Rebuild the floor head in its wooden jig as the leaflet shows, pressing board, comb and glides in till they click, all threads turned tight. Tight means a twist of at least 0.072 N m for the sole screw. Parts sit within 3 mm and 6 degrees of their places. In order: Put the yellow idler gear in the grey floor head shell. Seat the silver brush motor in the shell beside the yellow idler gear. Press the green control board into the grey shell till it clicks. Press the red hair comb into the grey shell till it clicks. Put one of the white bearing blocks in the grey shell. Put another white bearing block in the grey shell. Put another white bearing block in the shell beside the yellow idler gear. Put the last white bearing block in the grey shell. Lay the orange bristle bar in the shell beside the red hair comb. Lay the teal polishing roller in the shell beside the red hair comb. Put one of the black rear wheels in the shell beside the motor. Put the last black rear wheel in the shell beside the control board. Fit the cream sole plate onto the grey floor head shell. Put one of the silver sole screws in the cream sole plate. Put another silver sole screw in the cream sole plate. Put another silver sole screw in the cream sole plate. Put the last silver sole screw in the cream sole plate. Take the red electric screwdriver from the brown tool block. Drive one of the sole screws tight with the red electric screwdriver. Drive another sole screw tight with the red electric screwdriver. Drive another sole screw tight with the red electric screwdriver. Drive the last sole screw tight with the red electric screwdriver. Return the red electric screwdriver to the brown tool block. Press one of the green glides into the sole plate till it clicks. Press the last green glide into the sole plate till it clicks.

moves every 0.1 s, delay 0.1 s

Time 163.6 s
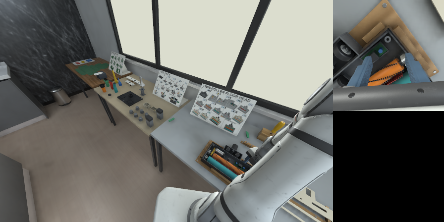C541 R619663316501600500527500404056e580525287

R470500530500482501500
R471500529501482500504
R471500529501482500500
R471500529500483501503
R474500526500484501500
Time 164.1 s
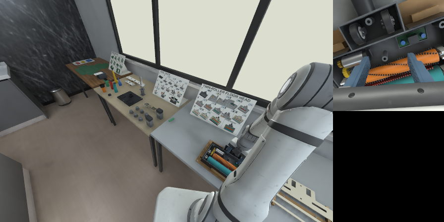C541 R603663332501600500557500418064e572525295

R478500522500486500500
R484499517501490500500
R489499512501493501500
R494500506
R498500502500499500500
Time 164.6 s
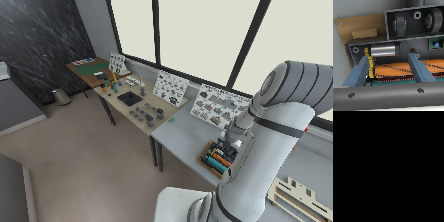C541 R593663343500600500574500433067e567526300

hold
hold
hold
R500510500
R500519501
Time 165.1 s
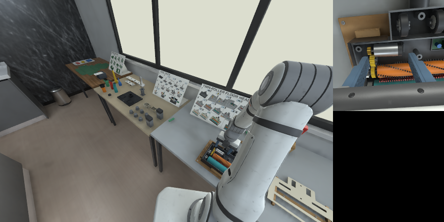C541 R592664344500600500575500433067e567526300

R500520501
R500514501
hold
R500502500
hold
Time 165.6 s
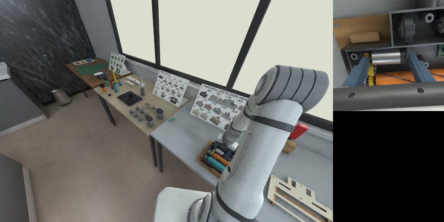C541 R592671344500600500575500433067e570530306

R500500499500500500496
hold
hold
R500500500500500500496
hold
R500500500500500500496
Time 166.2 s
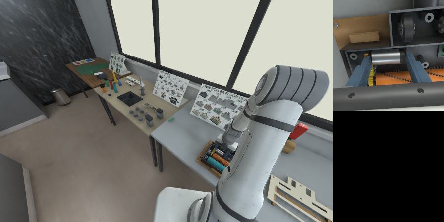C541 R592671344500600500575500433059e570530306

hold
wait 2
R502500499500500500496
hold
R501500499
hold
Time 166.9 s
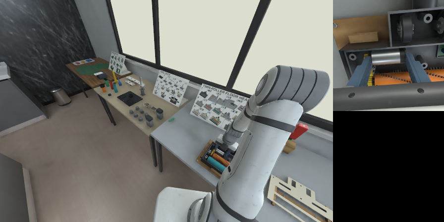C541 R593671344500600500575500433057e570530306

hold
R500499499
R500499499500500500510
R500499500500500500505
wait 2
R500498500
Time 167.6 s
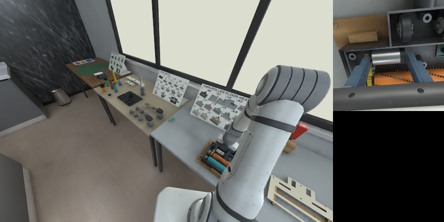C541 R593671343500600500575500433062e570530306

R501486499500501500500
R504476496500503500497
R514480485500509500500
R525492474500515500496
R531499470500518500500
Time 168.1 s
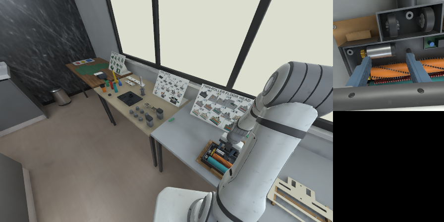C541 R597664339500600500568500427056e569526299

R531499469500519500497
R531499469499520500500
R531500469499519500496
R531500469500519500500
R531500469500519500497
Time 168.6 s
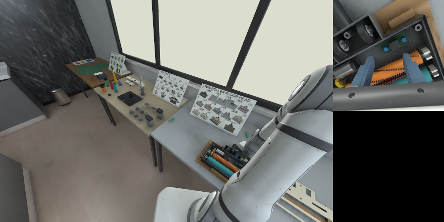C541 R613663323499600500538500408048e576525291

R531500469499519499500
R531500469499519499496
R531500469500519499500
R531500469500520500497
R531500469499519500500
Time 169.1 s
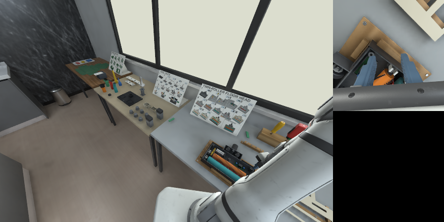C541 R630663306500600501503501400038e585526283

R531500469499519500496
R531500469500519499500
R531499469500519499497
R531499469499519500500
R531500470499519500496
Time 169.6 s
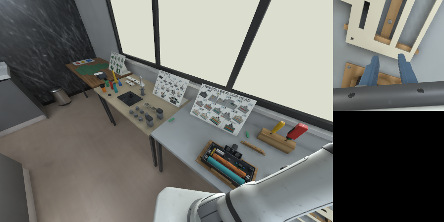C541 R646663289500600500468500405031e593528274

R531500470500519500500
R530500470500519500500
R528501472500518500500
R524504476499515499500
R515510485499509499500
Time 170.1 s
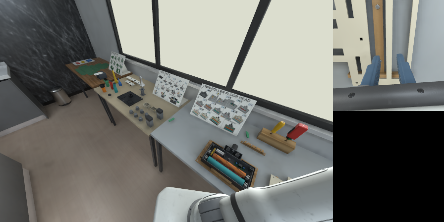C541 R662664273499600501438500422027e602533267

R506514494500503500497
R501511499500501500500
hold
hold
R500500500
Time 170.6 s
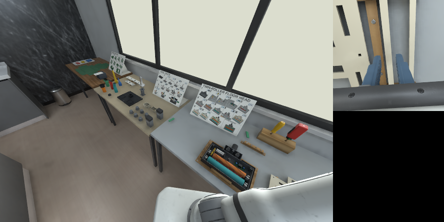C541 R665668270500600500433500425024e607537265

hold
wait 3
R500510501
R500519501
R500520500
R500514500
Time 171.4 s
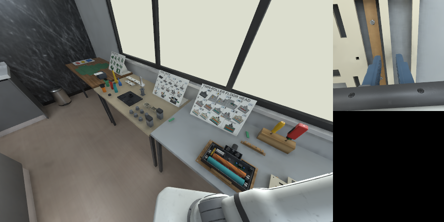C541 R665674270500600500434500425024e609539265

R500507500
hold
hold
R500500500500500500475
R500500500
hold
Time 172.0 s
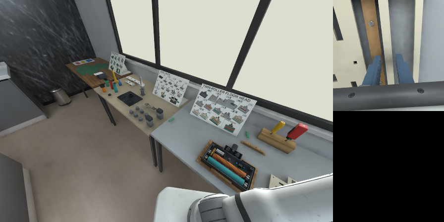C541 R665676270500600500434500425024e612541266

hold
hold
hold
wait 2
R498487501
R494475504
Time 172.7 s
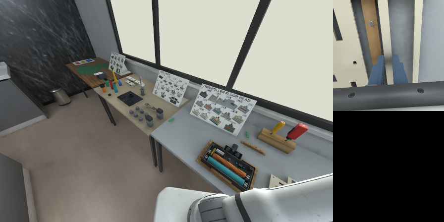C541 R665676270500600500433500425012e611541266

R483470513
R471473521
R464482528
R460490531
R458495532
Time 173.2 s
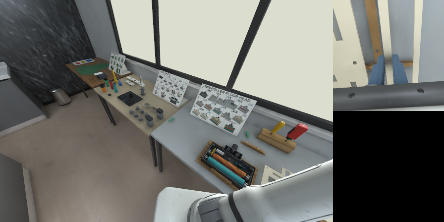C541 R652664280500600500433500425012e598531269

R457495532
R458495531
R458495531
R458495532
R458495532
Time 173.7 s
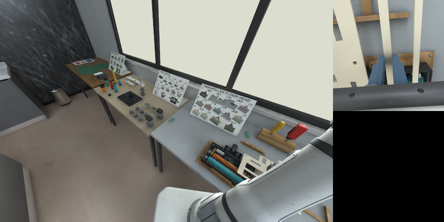C541 R629661298500600499433500425012e584524276

R458495532
R458495532
R458496531
R459496531
R463499528
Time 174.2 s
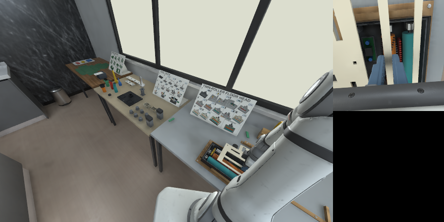C541 R607659314500600499433500425012e571520282

R469503524
R480508516
R489511509
R496508504
hold
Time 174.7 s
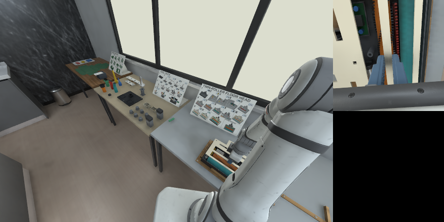C541 R595662324500600499434499425012e567521289

hold
hold
R495503495
R491506490
R491508490501500499500
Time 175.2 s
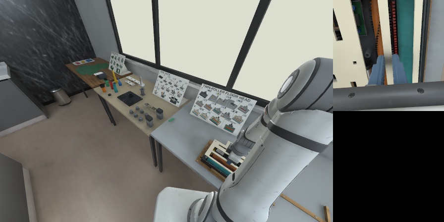C541 R594663322500600500434500425012e567521289

R495510494
R498510498
R499509500
hold
R500501499
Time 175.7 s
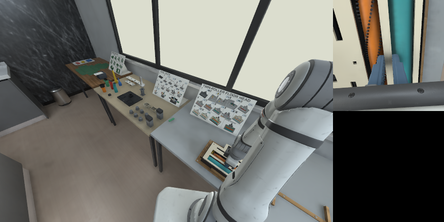C541 R592668320500600500433500425012e569523292

hold
hold
R500501500500500500510
R500501500500500500505
hold
hold
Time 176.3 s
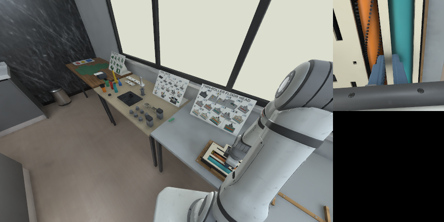C541 R592668320500600501433501425015e569523292

R500500500
R502488502
R507477505
R521476515
R534483525
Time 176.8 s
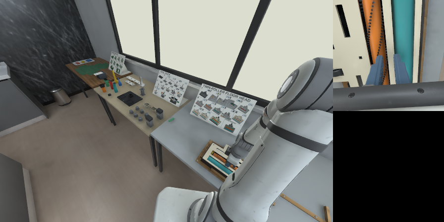C541 R593663321501600501433501425017e566521288

R543495532
R544502534
R545506534
R545506534500500500500
R545506533
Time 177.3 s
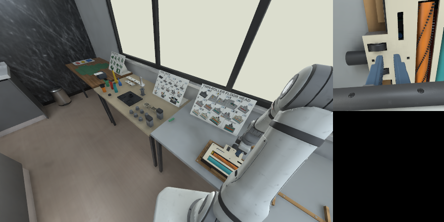C541 R615660337500600500433500425017e576527296

R545506533
R545506534
R544507533
R540509530
R534511525
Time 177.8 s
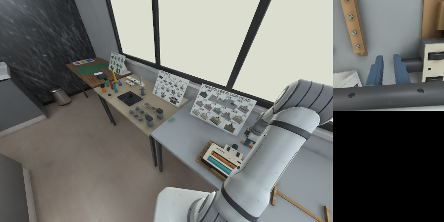C541 R639664355499600500434500425017e591540307

R522513517
R511514509
R504509503
R502503501
hold
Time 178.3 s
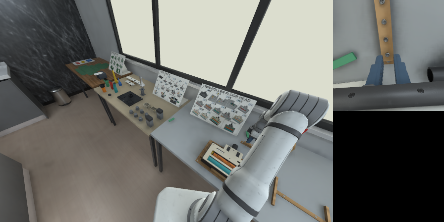C541 R649670363500600500433500425017e598551313

hold
R500506501
R500512501
R500513501
R500509500
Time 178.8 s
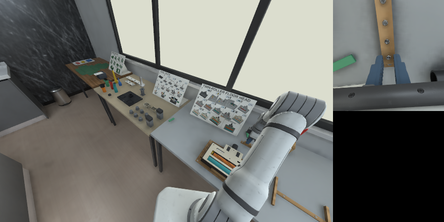C541 R650673363500600500433500425017e599552314

hold
R500501500
hold
R499500500500500500496
hold
R500500500500500500496
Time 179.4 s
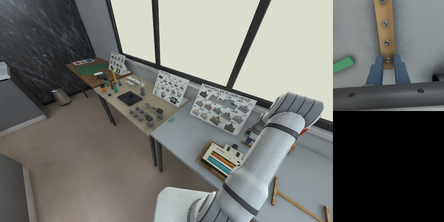C541 R649675363500600500433500425015e599554315

R500500500500500500497
R500500500500500500497
hold
hold
hold
R500499500500500500497
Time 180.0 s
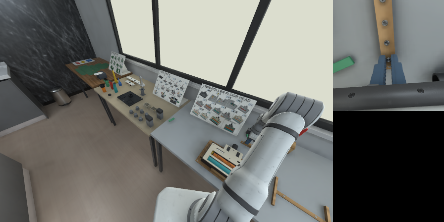C541 R649675363500600500433500425008e599554315

hold
hold
hold
R500492500
R498483499
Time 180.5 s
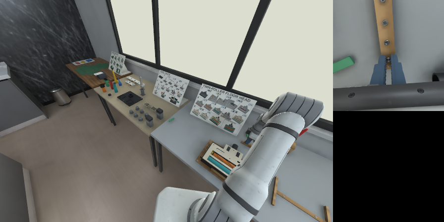C541 R649675363500600500433500425008e599554315

R490474494
R479470488
R466476482
R457485478
R453490476
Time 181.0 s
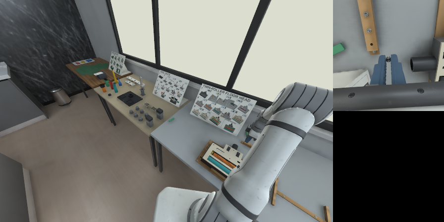C541 R639662358500600500433501425008e591542309

R453492476
R457496477
R464501481
R476507487
R487510493
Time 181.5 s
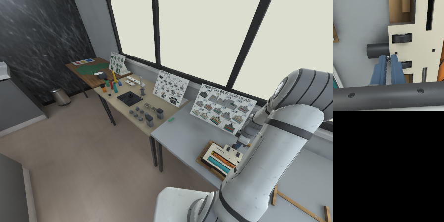C541 R617660347501600500433501425008e578530301

R495508498
R498504499
hold
hold
hold
R501504500
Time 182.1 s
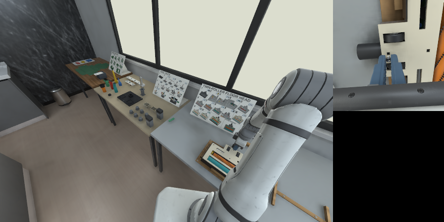C541 R614663345500600500433500425008e578530302

R501508500
R500510500
R500508500
R500504500
hold
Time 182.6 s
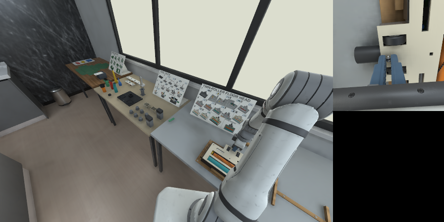C541 R614667345500600500433500425008e579532304

hold
R500500500500501500507
hold
R500500500500500500500
hold
R501498500
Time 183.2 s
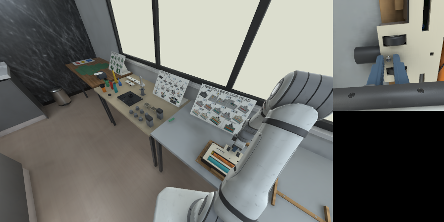C541 R614667345500600500433500426015e580532304

R505489502
R512482504
R525485508
R539493512
R547501515
